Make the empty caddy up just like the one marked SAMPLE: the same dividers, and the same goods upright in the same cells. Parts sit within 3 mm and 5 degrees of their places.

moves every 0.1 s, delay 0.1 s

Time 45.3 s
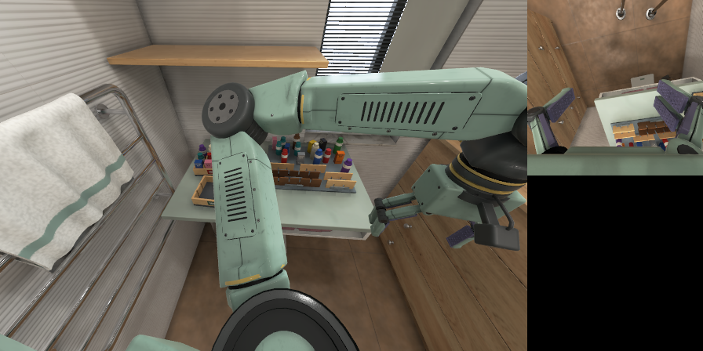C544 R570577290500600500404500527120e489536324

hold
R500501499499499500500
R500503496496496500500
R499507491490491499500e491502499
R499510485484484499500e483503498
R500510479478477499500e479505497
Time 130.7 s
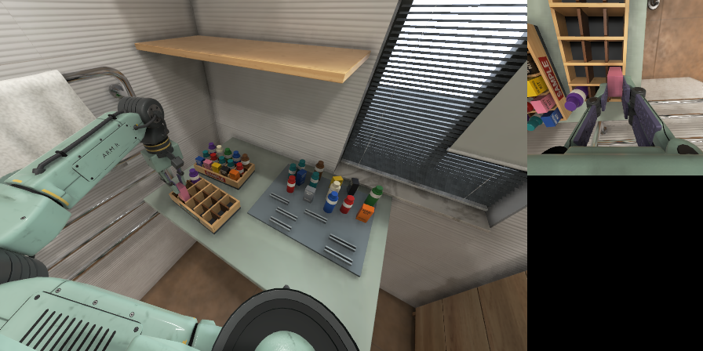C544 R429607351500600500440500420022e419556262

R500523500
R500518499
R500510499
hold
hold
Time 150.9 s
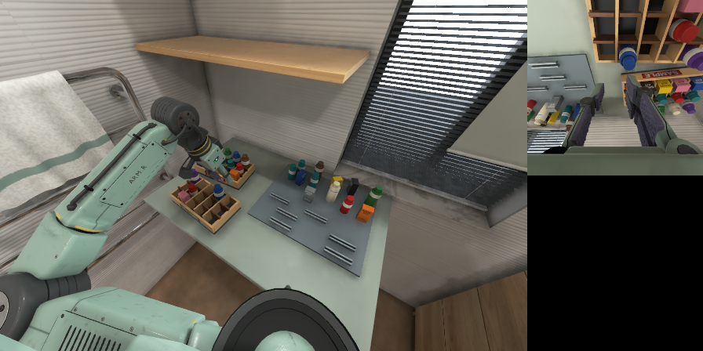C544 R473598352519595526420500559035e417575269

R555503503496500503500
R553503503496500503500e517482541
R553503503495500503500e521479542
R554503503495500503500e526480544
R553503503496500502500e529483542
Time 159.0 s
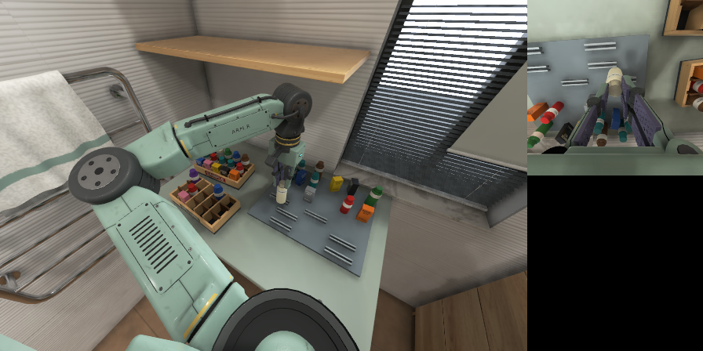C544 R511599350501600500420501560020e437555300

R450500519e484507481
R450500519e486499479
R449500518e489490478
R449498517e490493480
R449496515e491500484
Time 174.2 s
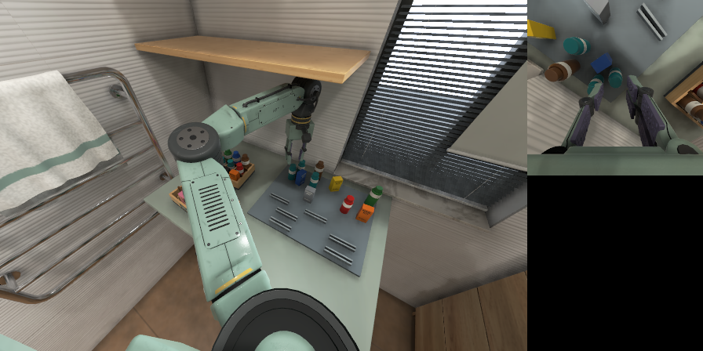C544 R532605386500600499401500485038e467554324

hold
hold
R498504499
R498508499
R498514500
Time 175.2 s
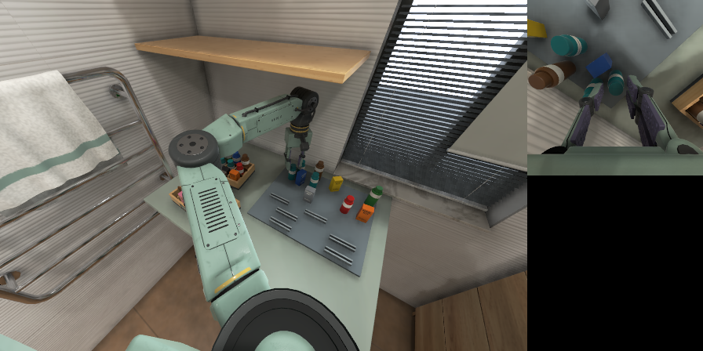C544 R531613386500600500401500485036e465559325

hold
hold
hold
hold
R500500500500500500493
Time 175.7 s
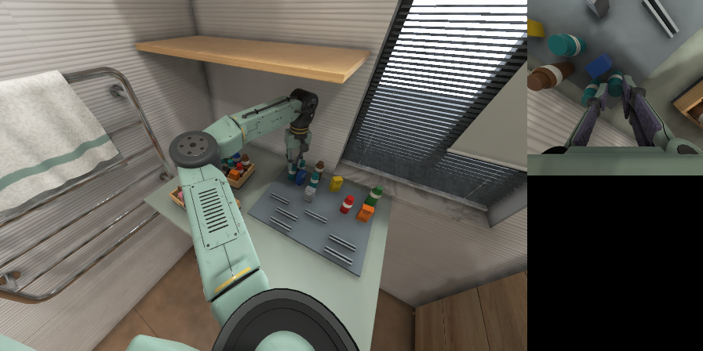C544 R531613386500600500401500485022e465559325

R500500500500500500504
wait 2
R500493500e501493499
R499485499e501489498
R493475496500502501500e498486495
R485471492500504500500e490486490
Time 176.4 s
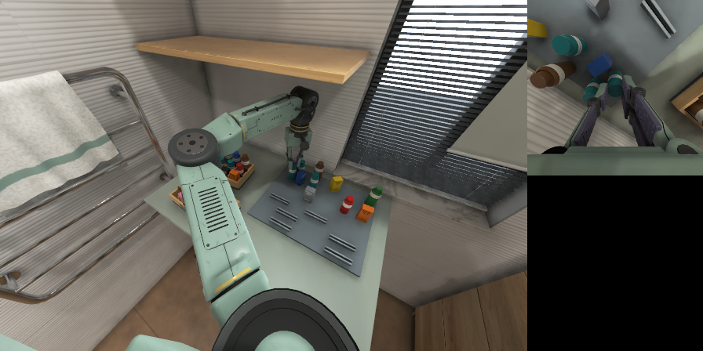C544 R531610386500600500401500486022e465556324

R474477486500508500500
R464488480500511500500
R456496476499513500500
R453499474499514500500e461502470
R453500474499514500500e462502467
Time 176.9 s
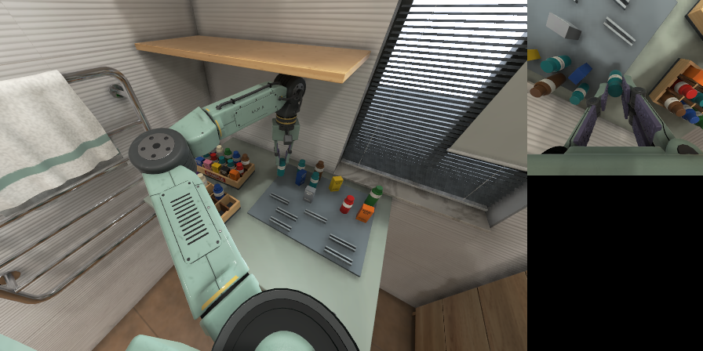C544 R516601378500600501400500501022e452553315

R453500474499514500500e465504466
R452501474499514501500
R453499475499513501500
R456490476499513500500
R459480477499512500500e481494465
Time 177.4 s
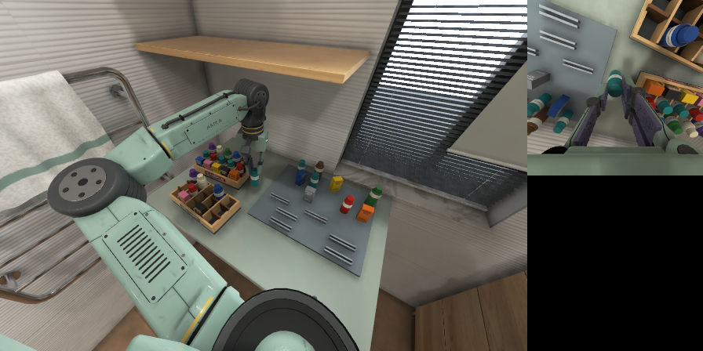C544 R490601364500600501404500527022e433556296

R462472479499511500500e488477464
R463469480499511501500e491477465
R461475479500511500500e489491467
R460486478500512500500e488501468
R461497479499511500500e490496465
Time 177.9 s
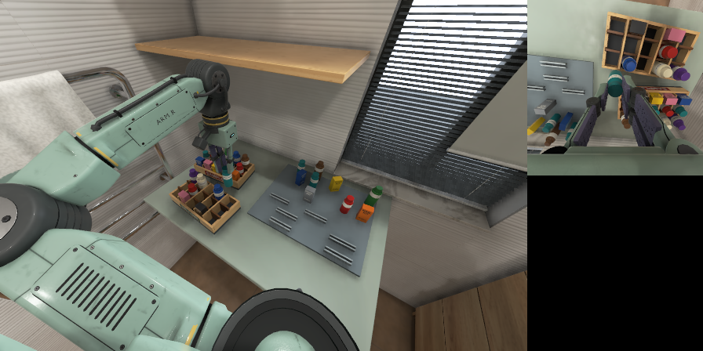C544 R467587351500600501413500549022e423551273

R467508482499510501500e493496469
R480520489500506501500e493507480
R490529495500503500500e493515490
R496527498
R499520499
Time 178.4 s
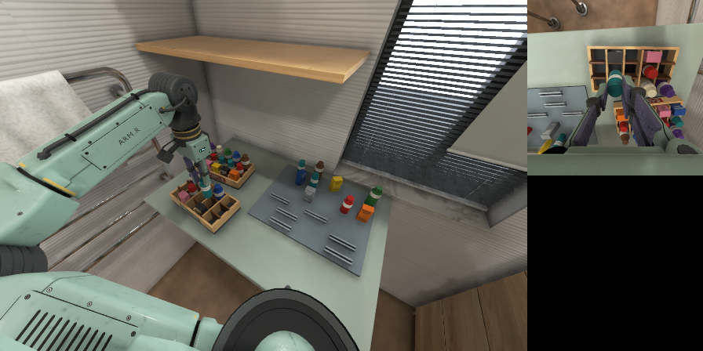C544 R455594344500600500420500559022e420553263

R500509500
hold
R500500500
hold
R500501500
R501507500
R501514499
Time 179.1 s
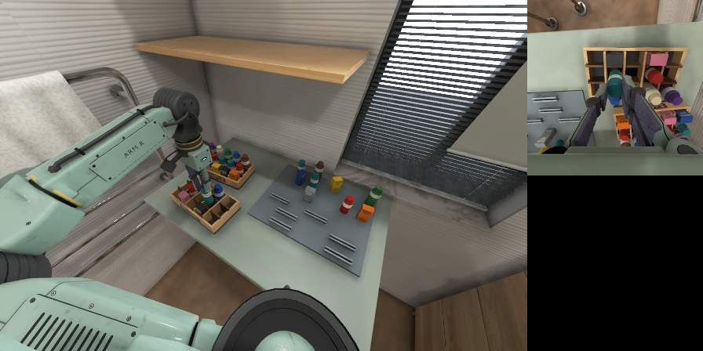C544 R454600344500600500420500560022e419557263

R501521499
R500524500e498509499
R500523500
R500517500
R499509500
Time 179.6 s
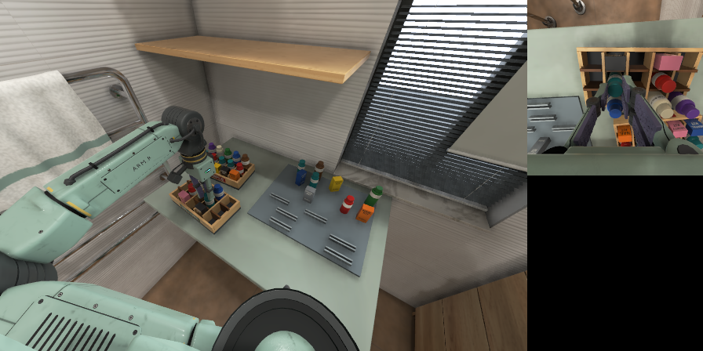C544 R455610344500600500420500560022e418561262

hold
R500500500
hold
R500500500500500500510
hold
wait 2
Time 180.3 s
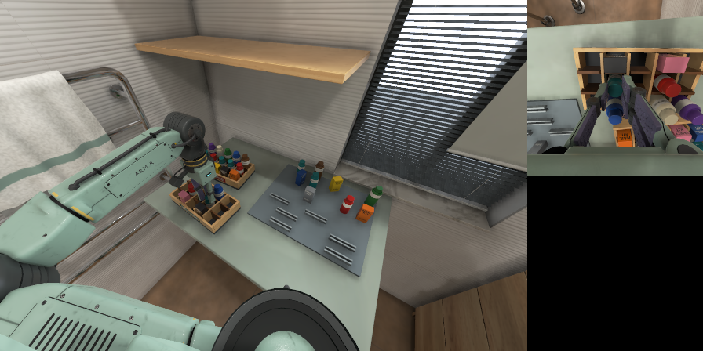C544 R454613344500600500420500560022e417562262

hold
hold
R500498500
R500493500
R501486500
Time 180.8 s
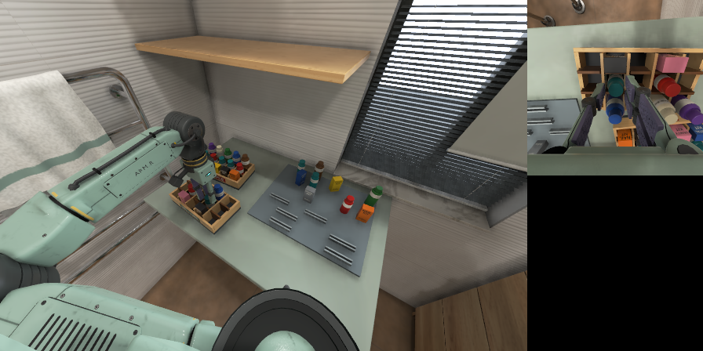C544 R454611344500600500420500560032e418562262

R504475501
R508468503500501500505e506481507
R519474508500502500500
R531484513500502500500
R540494517500503500500
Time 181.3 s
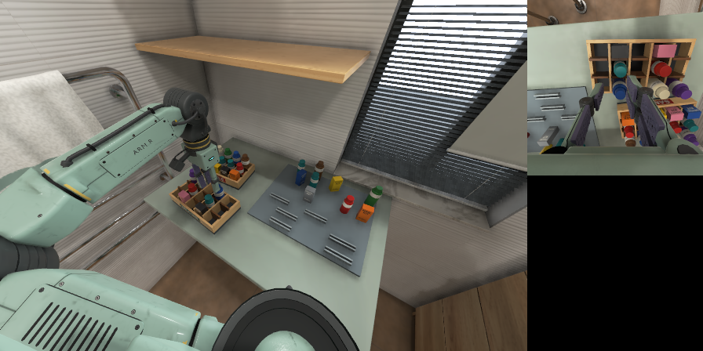C544 R463598347500600500421500561037e421554269

R545501519500503500500e514492536
R548504520500503500500e517492538
R549504520500504500500e519496540
R547505520500504500500e521498539
R548505521500504500500e523498538
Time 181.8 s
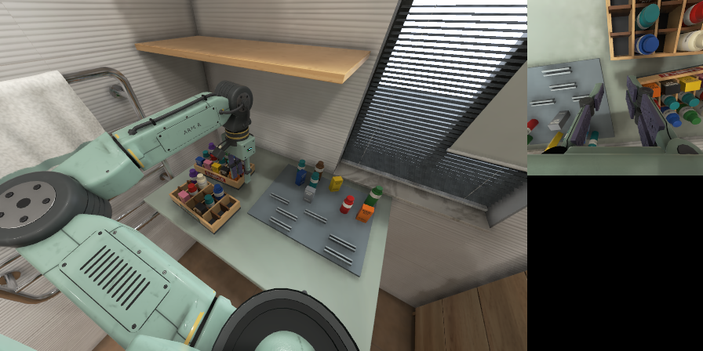C544 R488600358500600500425500566037e431551290

R548505520501503500500e526498537
R547505520501503499500e527499535
R549504520501504499500e531500536
R549505520500504500500e533501534
R548505520500504500500e535501532
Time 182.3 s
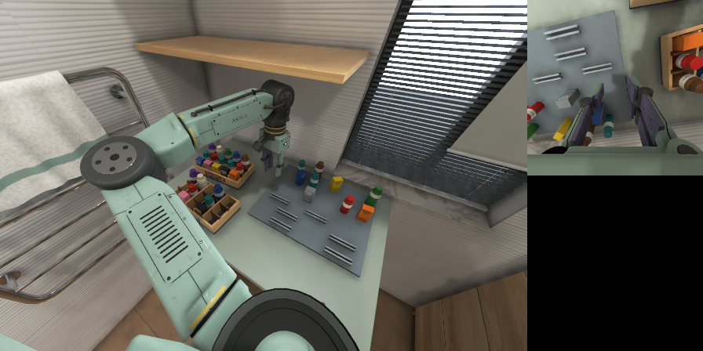C544 R515603369500600499430500571037e447551310

R546504520501503500500
R545503519501503499500
R542503518501503499500
R531503513501502500500
R520502508501502500500e518499509
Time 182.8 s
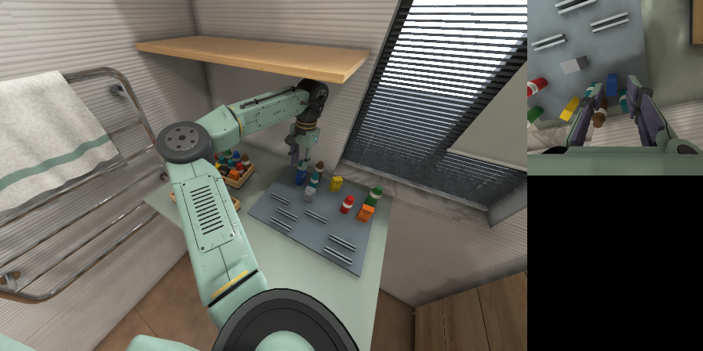C544 R537605378500600499434500575037e466553324

R508501504
hold
hold
hold
R500506500
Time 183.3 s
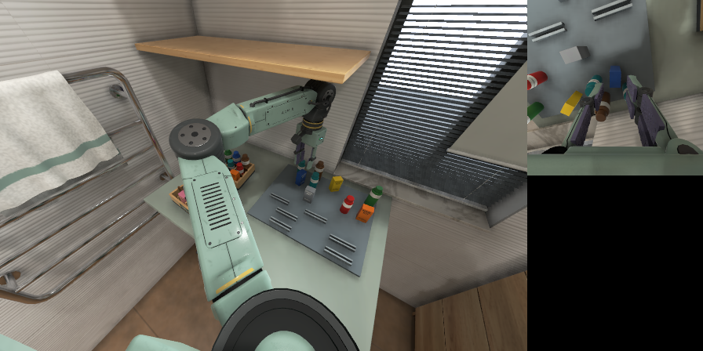C544 R539605379500600500435500576037e468552324

R500513500
R500520501
R500524500
R500521500
R500516500500499500478e499505501
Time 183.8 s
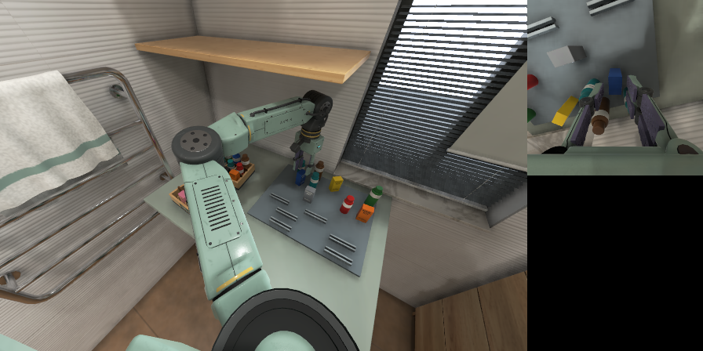C544 R539615379500600500435500576037e467558325

R499509500e499501500
R500505500500500500500e500500500
hold
R500500500
hold
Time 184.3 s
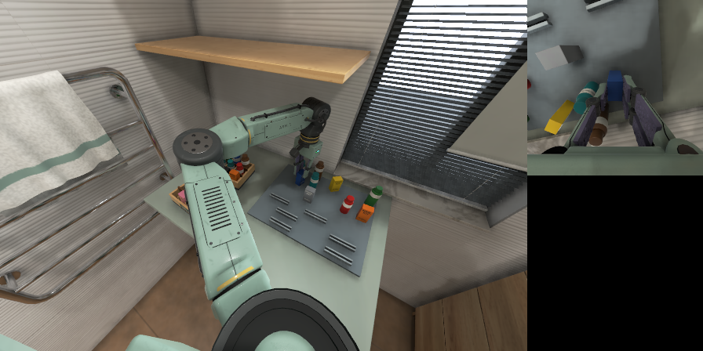C544 R539618379500600500434500575022e467558325

hold
hold
R500500500500500500504
hold
hold
R500493500
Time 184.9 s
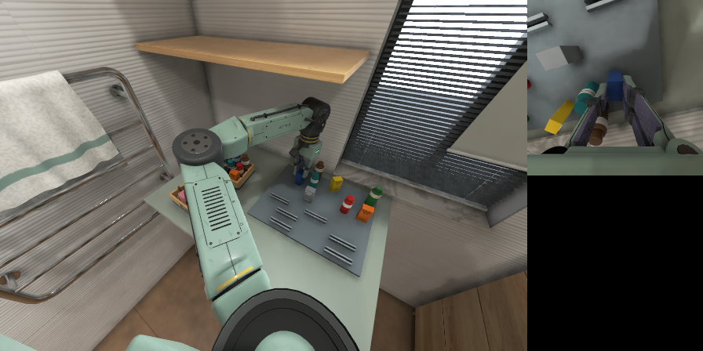C544 R539617379500600500434500575022e467558325

R500485500
R499477499
R497473499500501500500
R495477499500502500500
R491483499500503500500
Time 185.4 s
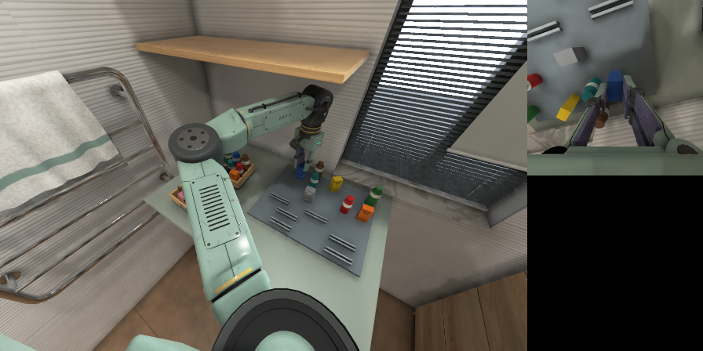C544 R538606379500600500435500576022e466554324

R482486497500506500500e488492491
R470485494499510500500e479491485
R459489492499513500500
R453493491500516500500
R449496490500517500500e465504475
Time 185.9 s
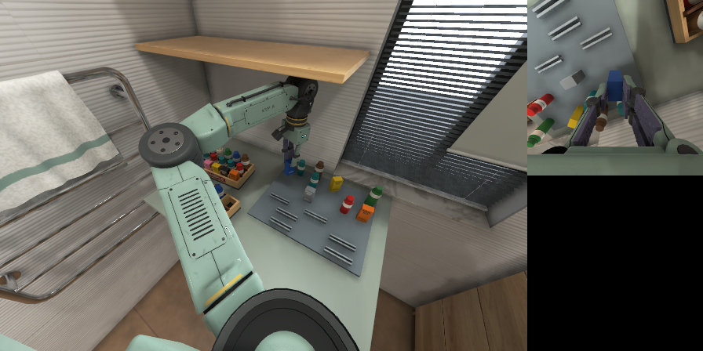C544 R520600376500600501452500588022e453552316

R450497490499516501500e468503474
R450497490499516501500e471505475
R450497490499517500500e472506474
R448498490500517500500e473507472
R449499490500517501500e476507473
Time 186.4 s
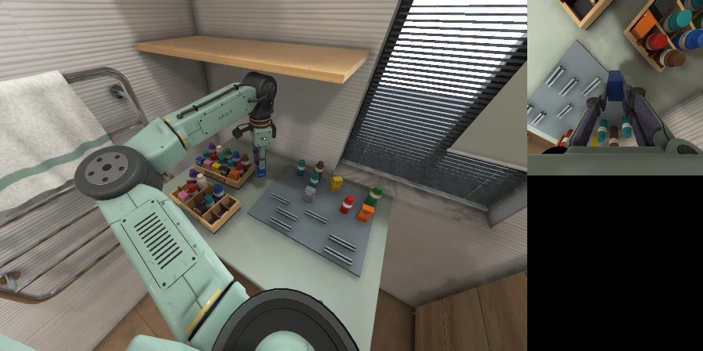C544 R493598370501600500482500598022e437555301

R450500490500517501500e479507474
R450498490499517501500e482497471
R450496490499516500500e485490470
R450491491500516500500e487493472
R452487491500516500500e489499477
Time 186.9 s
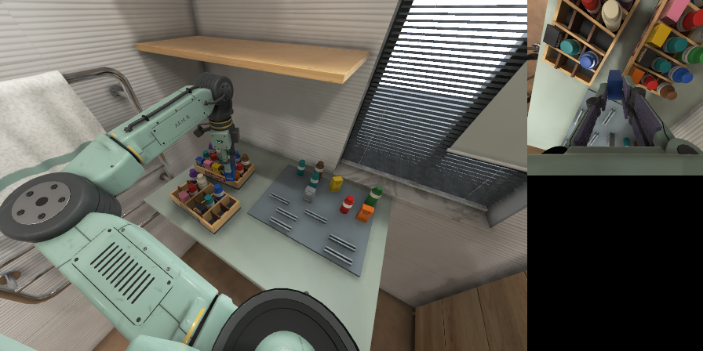C544 R466596365501600500513500599022e427555285

R452484490500516501500e491497478
R453485490500516501500e495486478
R451487491500516501500e496487479
R450494491500517500500e494498482
R452502491500516500500e493506485
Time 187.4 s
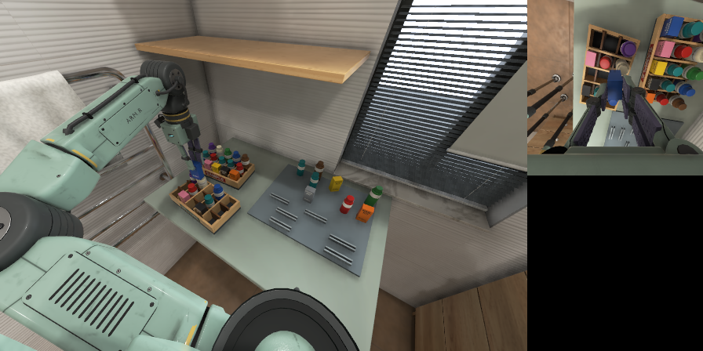C544 R439590360501600500542500591022e423552274

R455507491500515501500
R462511492500513501500
R475520495500508501500
R486527498500504500500
R495525499500502500500e496511496
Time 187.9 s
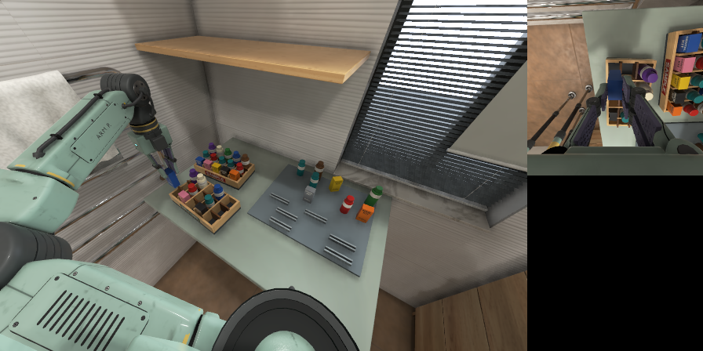C544 R422598357500600500559500581022e420559269

R499518500e498505497
R501509500
hold
R500500500
hold
R500501500
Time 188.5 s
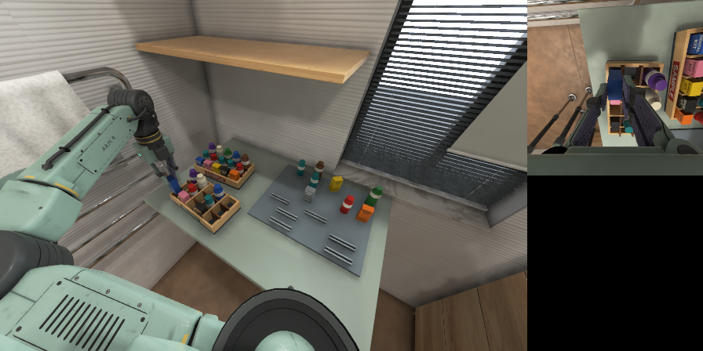C544 R422603357500600500559500580022e419560268

R500507500
R501514499
R501521499
R500525500
R500523500
